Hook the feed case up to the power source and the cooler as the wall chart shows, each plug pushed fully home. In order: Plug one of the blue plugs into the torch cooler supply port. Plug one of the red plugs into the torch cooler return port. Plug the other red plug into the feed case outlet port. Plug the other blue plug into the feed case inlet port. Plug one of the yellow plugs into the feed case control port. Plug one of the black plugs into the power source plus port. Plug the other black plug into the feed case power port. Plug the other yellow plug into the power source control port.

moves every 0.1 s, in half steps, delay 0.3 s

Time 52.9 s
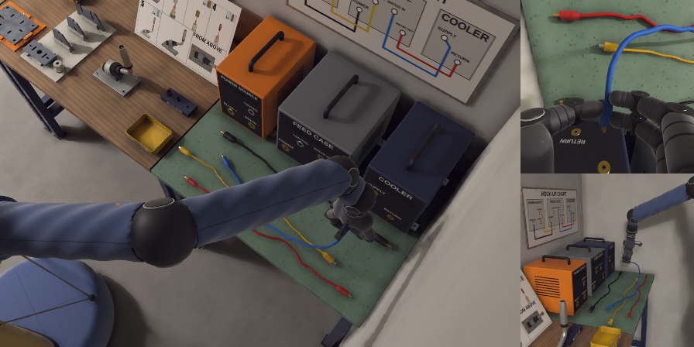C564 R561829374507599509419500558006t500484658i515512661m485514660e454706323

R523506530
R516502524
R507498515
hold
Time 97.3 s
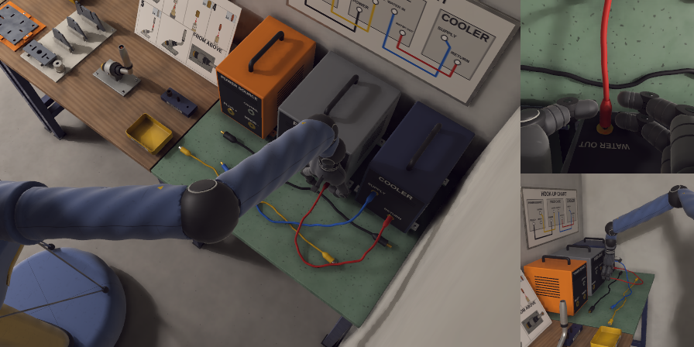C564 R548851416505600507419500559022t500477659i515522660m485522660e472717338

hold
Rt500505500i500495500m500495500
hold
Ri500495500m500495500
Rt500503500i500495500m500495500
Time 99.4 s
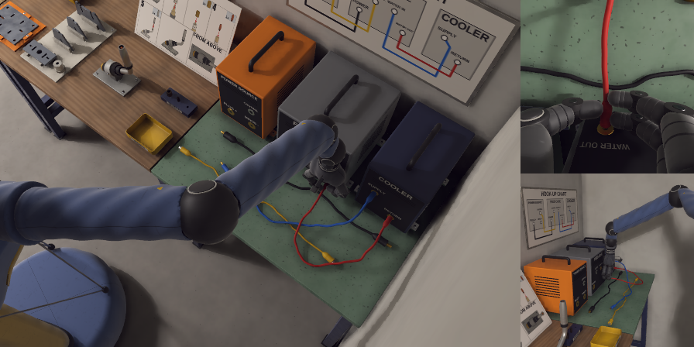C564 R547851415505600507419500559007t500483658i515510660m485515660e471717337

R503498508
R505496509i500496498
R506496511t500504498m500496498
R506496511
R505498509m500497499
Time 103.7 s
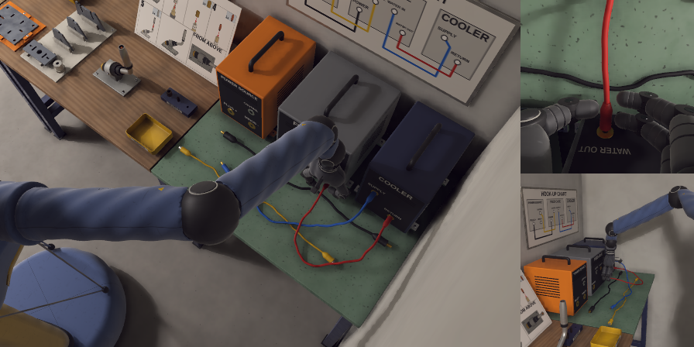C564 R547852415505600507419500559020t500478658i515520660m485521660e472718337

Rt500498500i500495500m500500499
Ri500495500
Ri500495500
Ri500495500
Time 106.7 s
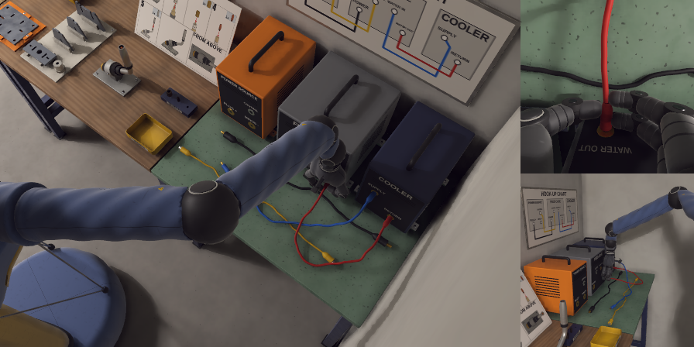C564 R548853416505600507419500559007t500483658i515510660m485515659e472719338

R504494507
R505494509
R506494511
R506494511
R505494509
R505494509
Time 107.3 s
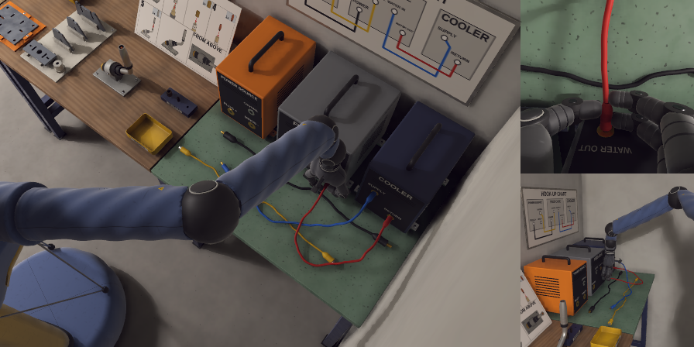C564 R548853416505600507419500559007t500483658i515510660m485515659e472719338

hold
hold
R501494504t500510497i500492498m500493499
R500494500t500496509i500505506m500507510
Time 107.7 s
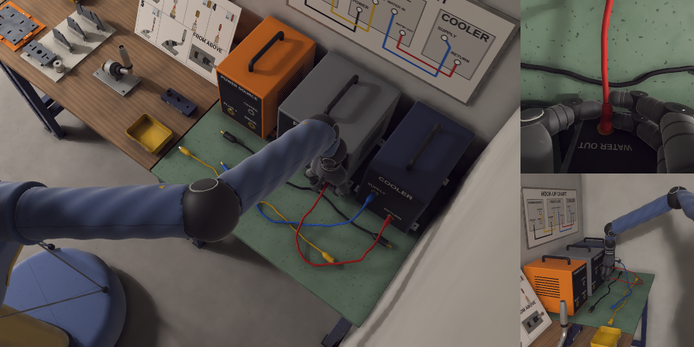C564 R548853417505600507419500559007t500483658i515510660m485515659e472719339

Rt500479516i500527515m500520514
Rt500469517i500533516m500527515
R497498499t500472510i500531511m500523509
R494492496t500485503m500520505
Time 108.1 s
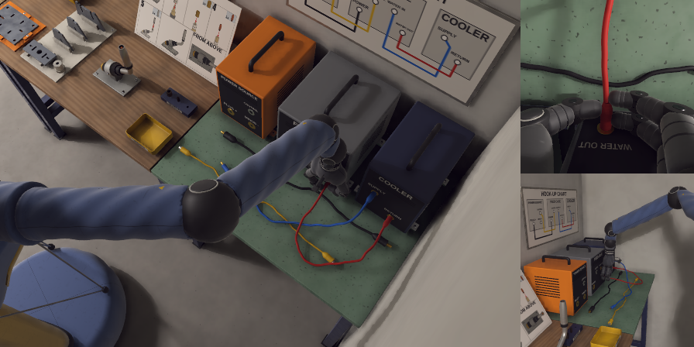C564 R548852417505600507419500559009t500482660i515511662m485516662e472719339

R482480483t500494501m500519504e492476503
R470468468t500500499m500513502e484454490
R459456459500496500500t500501499m500501500e479444480
R449456456500490500500m500495499e477448470
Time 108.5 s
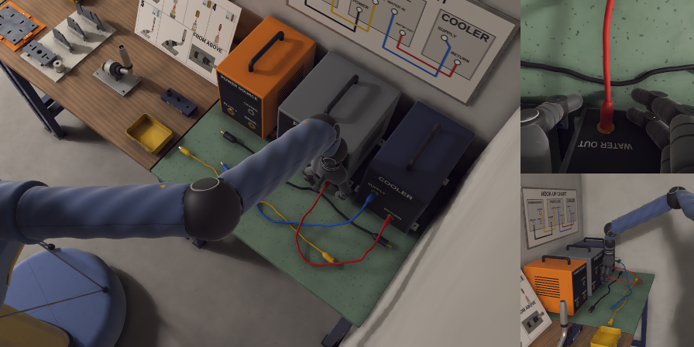C564 R549852417505600507419500558070t500451677i515545678m485543677e472719339

R432454461500480500500m500494499
R412450470499470503500
R399456495499456503500m500498500
R392470525499446503500
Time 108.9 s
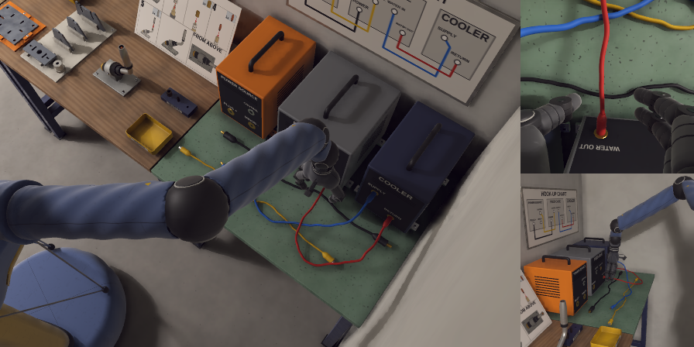C564 R541845409506600507417501556075t500451676i515547678m485551678e466705333

R395484545499442503500
R399494559499440503500e492476540
R403498564499440503500e496480550
R403496564499440503500e497484549
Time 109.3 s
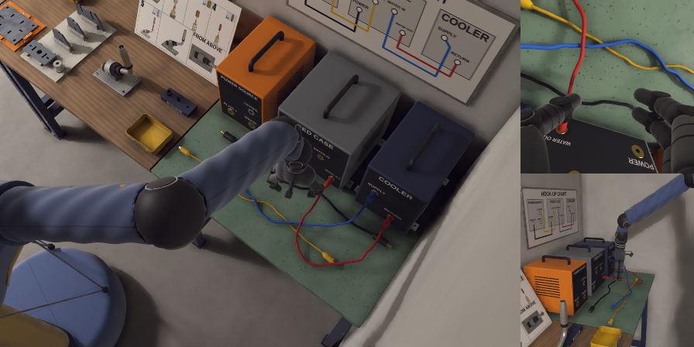C564 R520837408503600508404501528074t500451676i515547678m485548678e458691327

R403494564501440502500e497486549
R403496562501440502500e497486554
R411500557501446502500e499492555
R422504551501454502500e501496552
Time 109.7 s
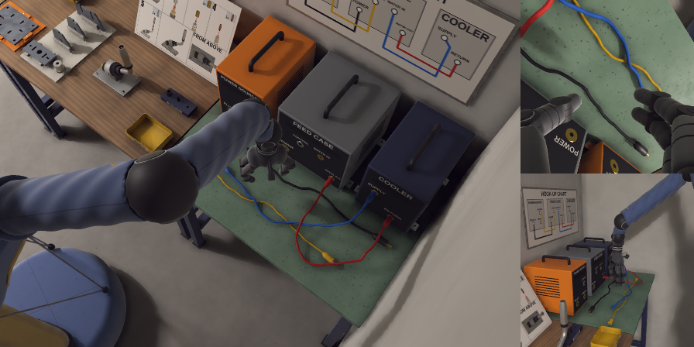C564 R499837421499600507401501483074t500451676i515547678m485548678e456684336

R446514535501468502500
R472524516503484501500
R489520504
hold
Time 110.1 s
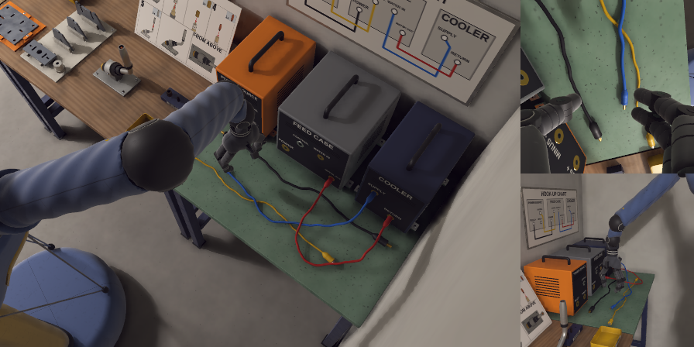C564 R480837434497600505417500445074t500451676i515547678m485547678e454680348

R498496501500500500500
hold
hold
hold
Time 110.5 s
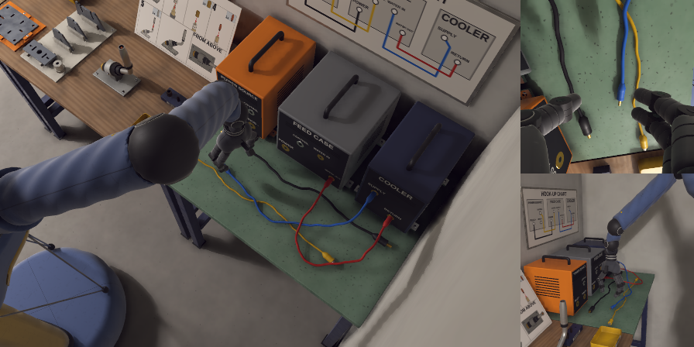C564 R476842436496600506421500439074t500451676i515547678m485547678e456682351

hold
hold
R499498498
hold
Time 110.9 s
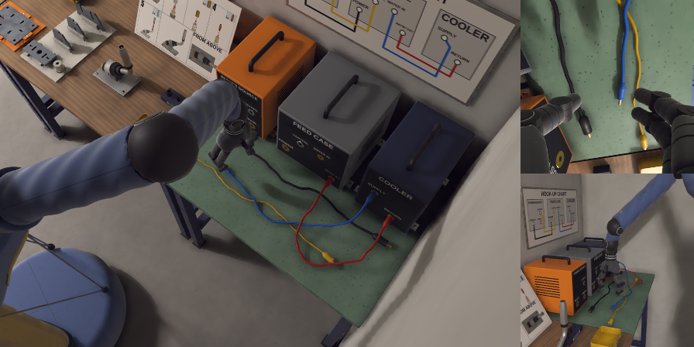C564 R476842436496600505421500439074t500451676i515547678m485547678e456682352

hold
hold
R494522500
R492548501
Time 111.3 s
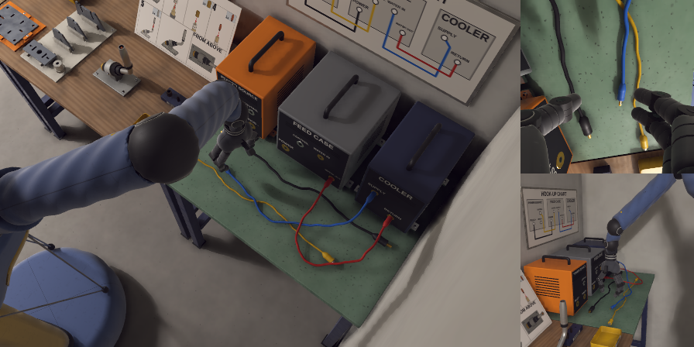C564 R476842436496600505421500439074t500451676i515547678m485547678e456682351

R494556500
R496548499502500499500
R494536496
R492526494e512522511
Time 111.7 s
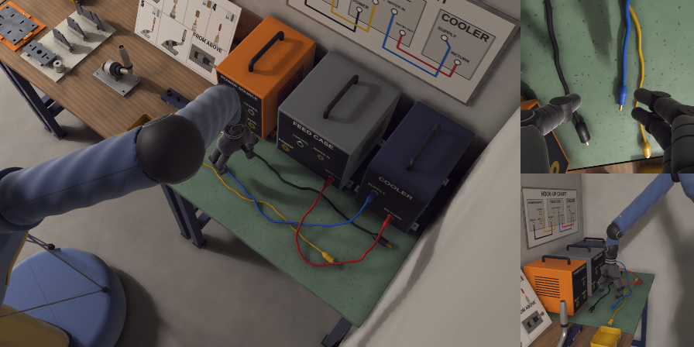C564 R476849437495600505421499439074t500451676i515547678m485547678e458686353

R486512490e506512506
R481500487e504506494
R477496482
R477494482
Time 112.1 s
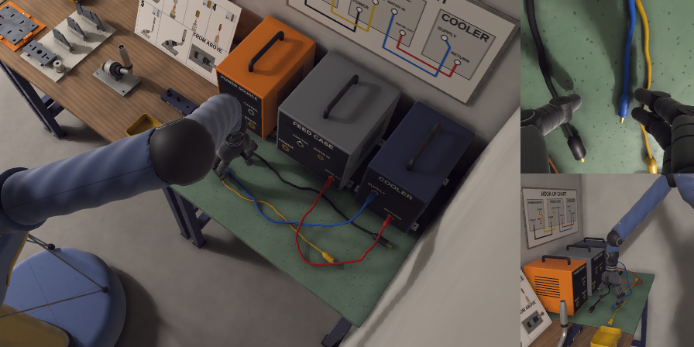C564 R475857436496600506421500439074t500451676i515547678m485547678e461692355

R483486487
R492478496
R497482499
R497492499
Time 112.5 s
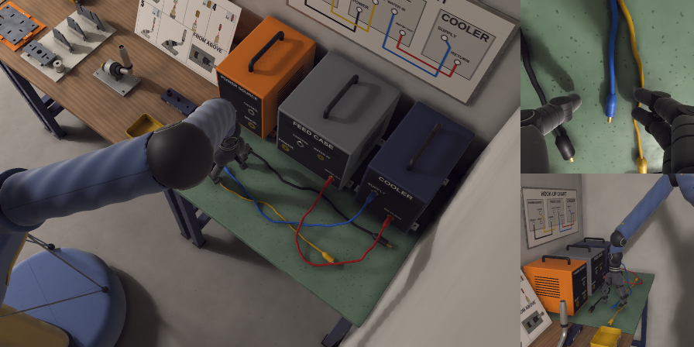C564 R470857433496600506421500439074t500451676i515547678m485547678e461691353

hold
hold
R496492499t500504495i500495494m500495494
R493486498503500501500t500509489i500487482m500487482
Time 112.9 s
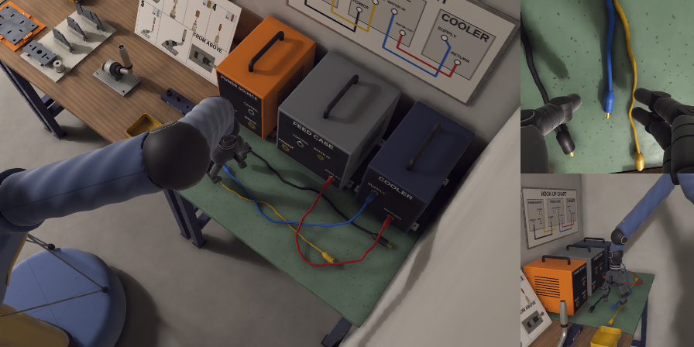C564 R470854433496600506421500439074t500451676i515547678m485547678e460689352

R492486496503502503500t500512484m500488483
R492492496503502503500t500512487i500490489m500489489
R495506497503500501500t500508492i500490497m500490497
R497516499i500494499m500494499
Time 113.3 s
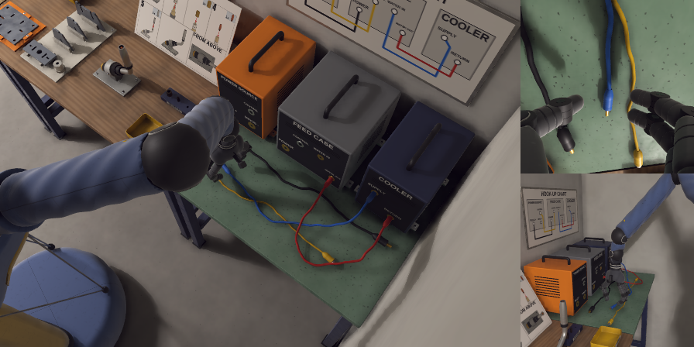C564 R470853433495600507421500439056t500458669i515537667m485537667e460688351

R499518498t500503499i500495500m500495500
R497518499t500504500i500496500m500496500
R497520497t500506500
R497524497t500504500i500500499m500499500
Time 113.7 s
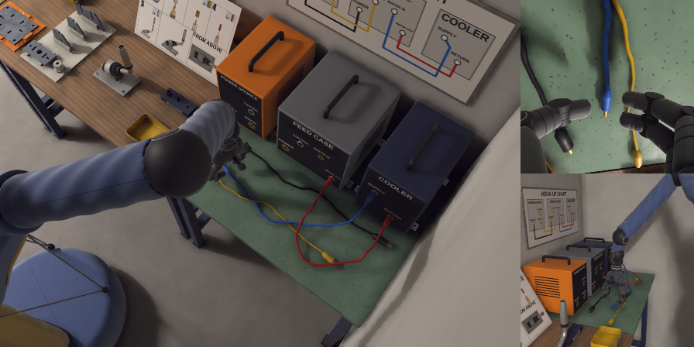C564 R469855432494599508421500439037t500468658i515527660m485527660e461690349

R497524499t500506498i500497498m500497498
R499520498t500499500i500499500m500499500
R499510498t500503498i500495499m500495498
Rt500499501i500500501m500501501
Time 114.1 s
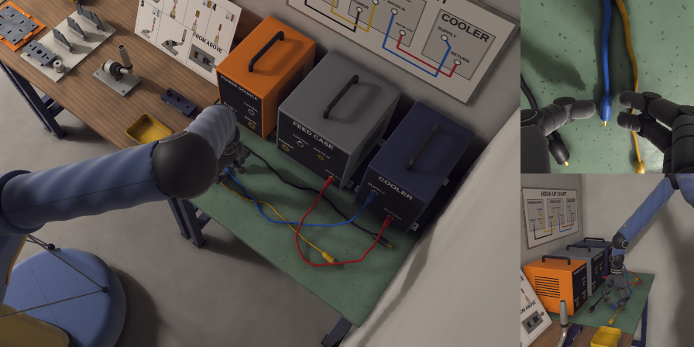C564 R469861432494599508421500439028t500474658i515525660m485524660e463694350

Rt500502500i500498500m500498500
Rt500499501i500501501m500502501
Rt500503501i500497501m500496500
Rt500504501i500496501m500496500
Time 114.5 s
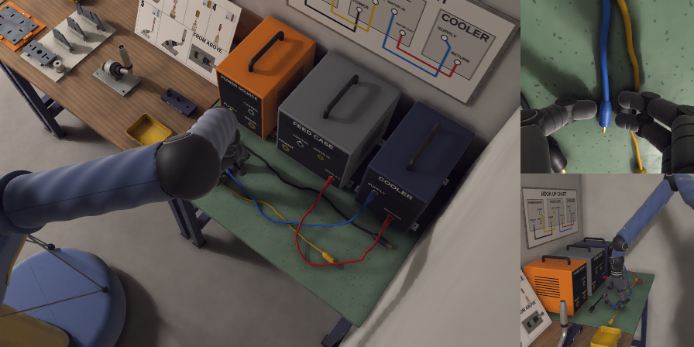C564 R469863432494599508421500439024t500475657i515523659m485522659e464696351

Rt500505501
Rt500504500i500496500m500495500
Rt500503500i500495500m500496500
Rt500503499m500496500
Rt500503500i500499501m500499501
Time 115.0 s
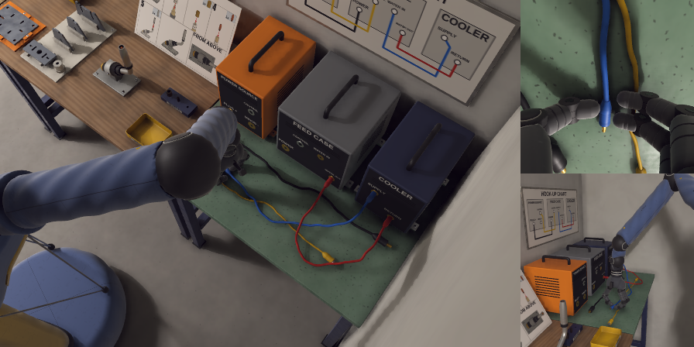C564 R469863432494599508421500439018t500480659i515521660m485518660e464696351

Rt500502498i500498499m500498499
Rt500506496i500494497m500494497
Rt500511493i500490495m500489494
Rt500511494i500490496m500489495
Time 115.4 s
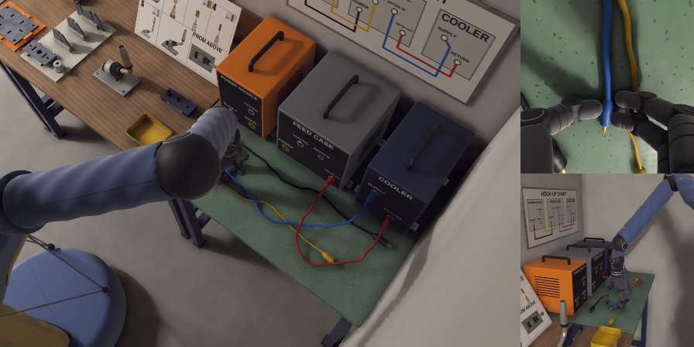C564 R469863432494600508421500439013t500482659i515519660m485516660e464696351

hold
R498498501i500493498m500489496
Rt500511494
Ri500493497
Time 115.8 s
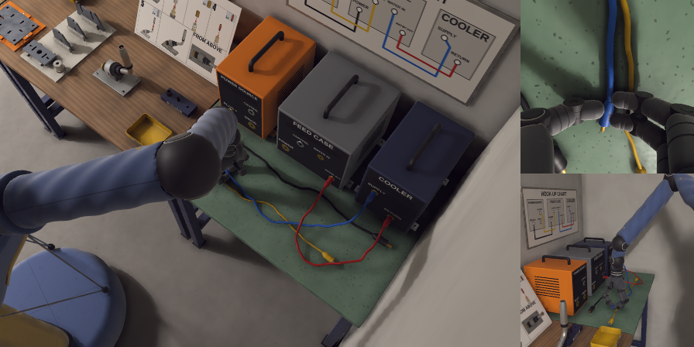C564 R469863432494599508421500439007t500485657i515514657m485514659e464697351

Ri500492497m500488495
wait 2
R499496498
R499474498e492486496
R499446498e482466489
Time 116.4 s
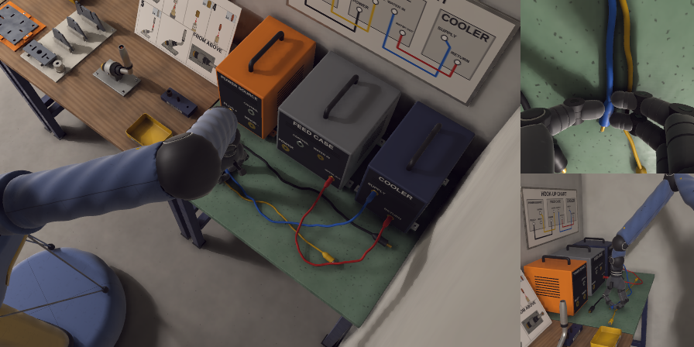C564 R469863432494599508421500439006t500485658i515514658m485514660e464697351

R504424494502504499500t500512493i500492496m500488494e475456477
R514418485500510500500e472454467
R527408474500514500500e467450458
R538398468500518500500e460448450
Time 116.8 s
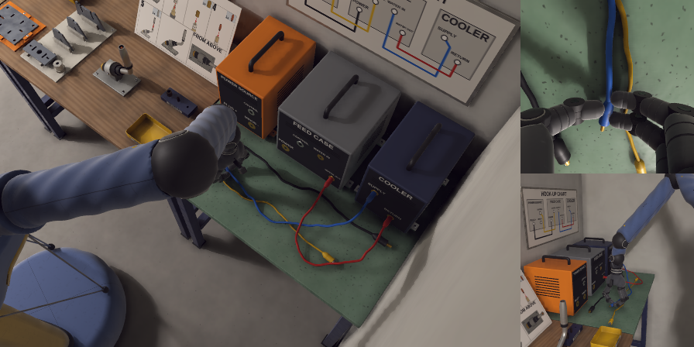C564 R470858432494599508421500439006t500485658i515513658m485513660e462692349

R543392465500522500500e458446449
R544392462498522501500
R544390462498522501500
R546394461498524501500
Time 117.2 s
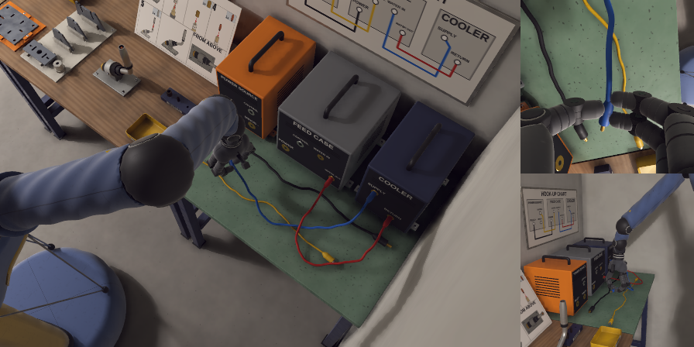C564 R475838427495599510415501448006t500485658i515513658m485513660e453679339

R550400460498528501500
R554412459498530501500
R555450463498534501500e488494483
R553490470500538500500e510514492
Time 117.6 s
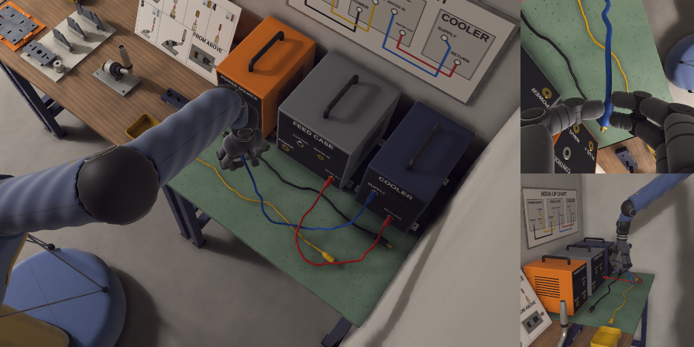C564 R486815419497599511407501464006t500485658i515513658m485513660e442668327

R549522475500540500500e528534495
R547538478497540499500
R544548479497540499500
R542548480499538498500
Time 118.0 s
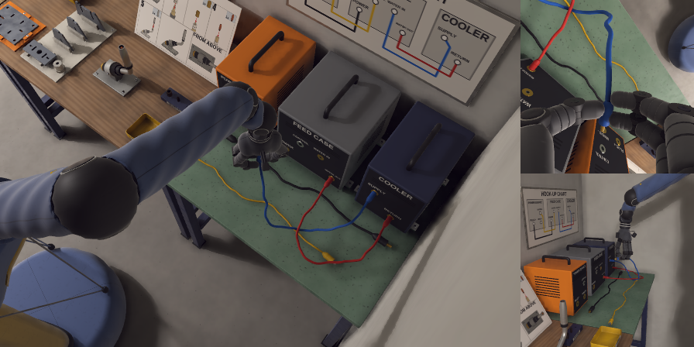C564 R498804411499599511401500489006t500485658i515513659m485513660e438666321

R542546480499538498500
R542546482499538498500
R547548489499538498500
R547546497499534498500
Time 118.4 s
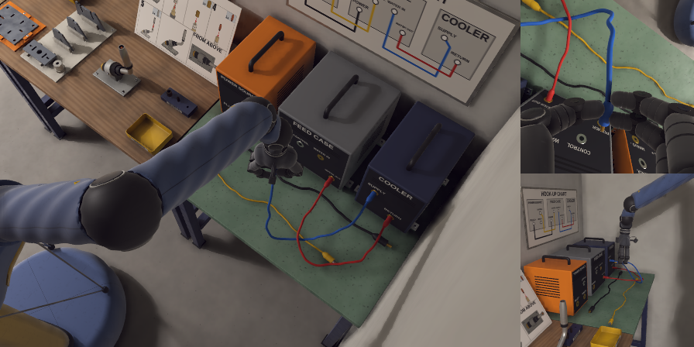C564 R509814406501599511402499520006t500485658i515513658m485513660e445675319

R544536511499526498500
R539526523499516498500
R531516530
R527510535501502497500
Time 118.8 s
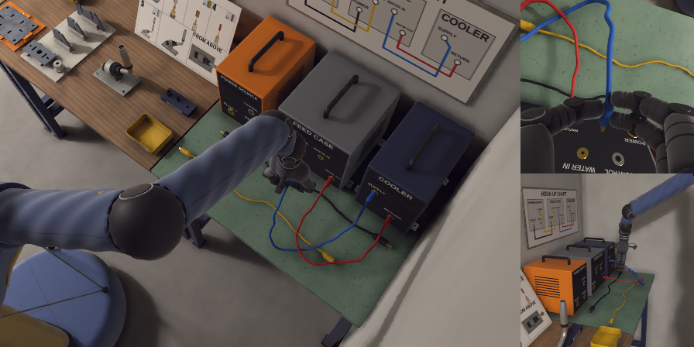C564 R519825404504599510411499546006t500485658i515513658m485513660e453685320

R524504534e523526537
R517504526
R509500514
hold
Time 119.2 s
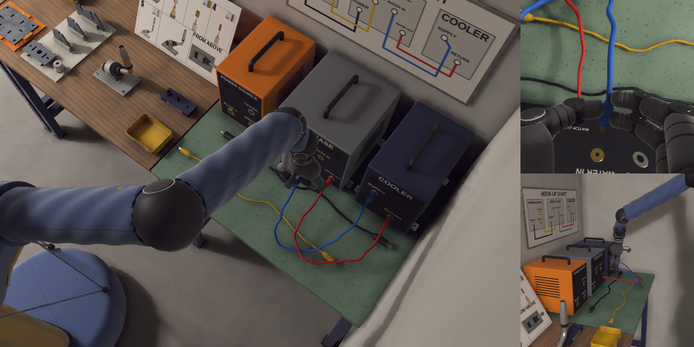C564 R528830411505599509415500553006t500485658i515513658m485513660e459692326

R497494499
hold
hold
hold
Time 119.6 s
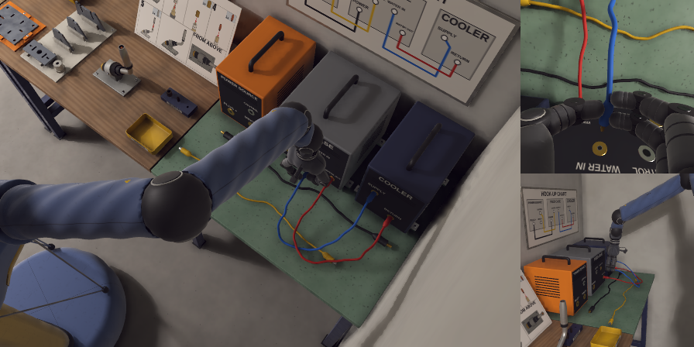C564 R531831414506599509415500553006t500485658i515513658m485513660e461694330

R496496501
hold
hold
hold
R498494501
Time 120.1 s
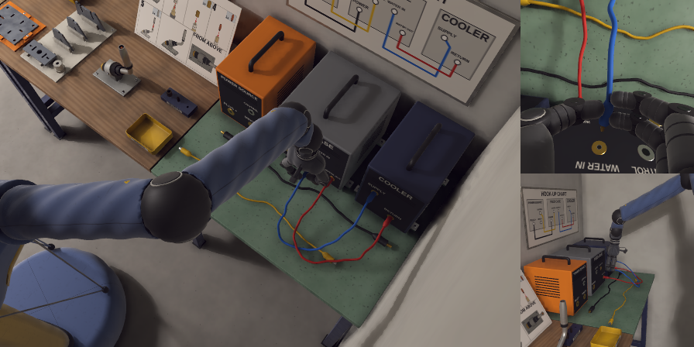C564 R530831415506599510415500553006t500485658i515513658m485513660e461694330

R501494504500498500500
R504494505500496500500
R504494505
R505494503500496500500
R505494503
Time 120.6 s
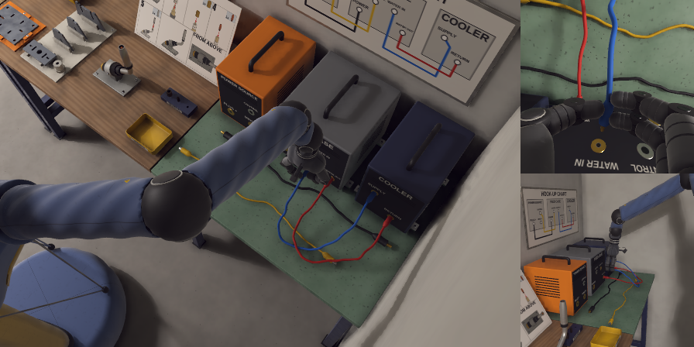C564 R531831416506599510414500552006t500485658i515513658m485513660e461694330

R504494505500498500500
R504494505500496500500
R504492505
R504492505500496500500
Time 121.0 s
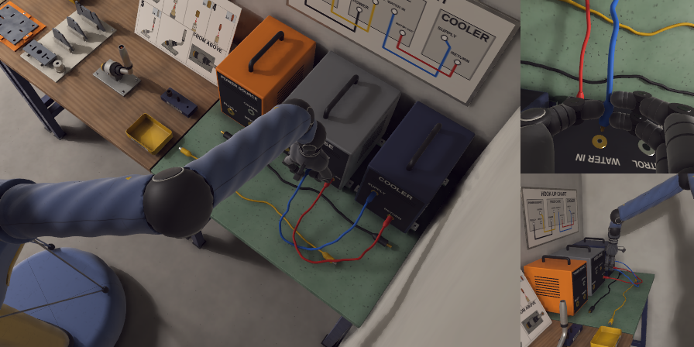C564 R532830417505599510413500550006t500485658i515513659m485513660e461694332

R504494505
R504496505
R504496505
R503496508
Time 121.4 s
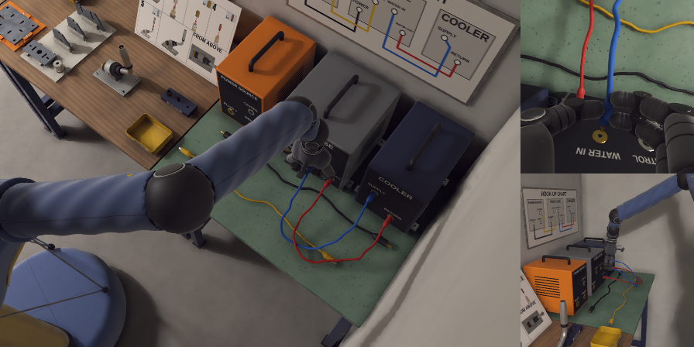C564 R534830418505599510412500547006t500485658i515513659m485513660e462694334

R503496508
R504498505
R503500503
R501502504
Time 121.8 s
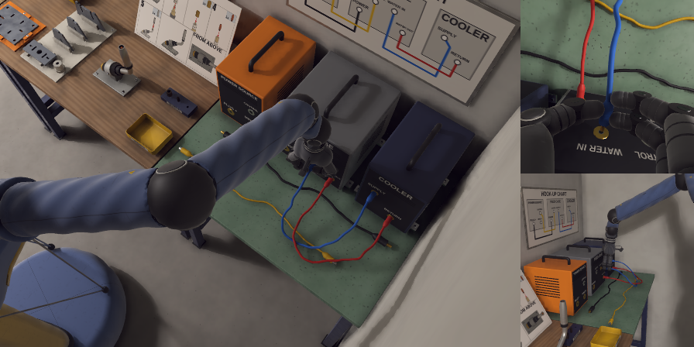C564 R535830420505599510412499547006t500485658i515513659m485513660e462695336

R502500506
R502496506
R501494504
hold
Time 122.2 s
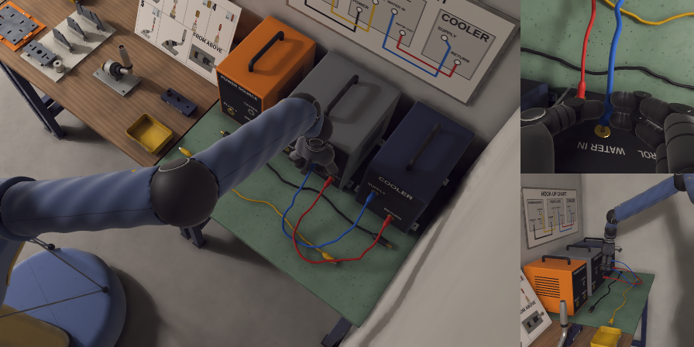C564 R536831421505599510412500547006t500485658i515513659m485513660e463696338

hold
R501496504
R504496507
R506494511
R506494513
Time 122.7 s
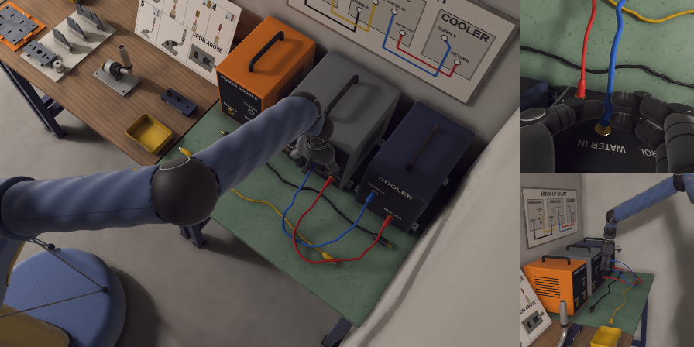C564 R537831422505599510412500547006t500485658i515513659m485513660e463697338

R508494512
R508496512
R506496511
hold
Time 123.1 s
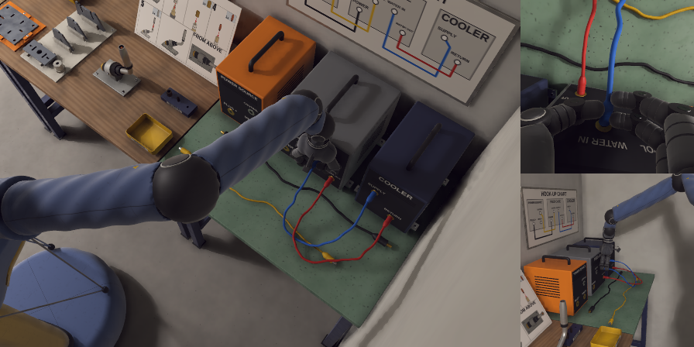C564 R538831423505599510412500547006t500485658i515513659m485514660e464697340

R503494503
R500494500
hold
hold
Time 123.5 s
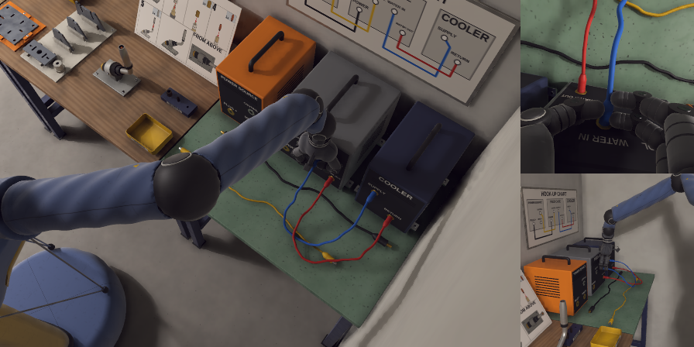C564 R538831424505599510412500547006t500485658i515513659m485514660e464698341

R498496501t500512493i500492496
R497496499t500506496i500497498m500494497
Rt500495499i500507500m500506499
R497496499t500486502i500513501m500512500
Rt500484503i500514501m500514500
